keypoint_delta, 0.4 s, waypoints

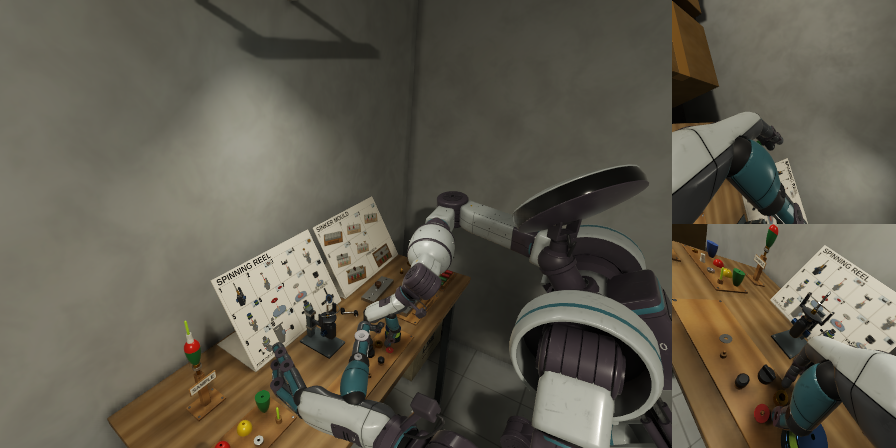R 114 790 851, -1 100 1, -98 -1 20, 19, tips 21 31 153, 23 85 154, 9 54 93. L -33 408 436, -14 -12 98, 97 -24 11, 119, tips 21 14 152, 30 -130 154, 6 -130 154. Base. Camera 817, -1 41 91, 100 3 0

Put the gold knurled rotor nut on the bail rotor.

R500500500495501502505501500t500505500i500497500m500500494 L499501500501500500500497500t500500500i500500500m500500500 B500500500
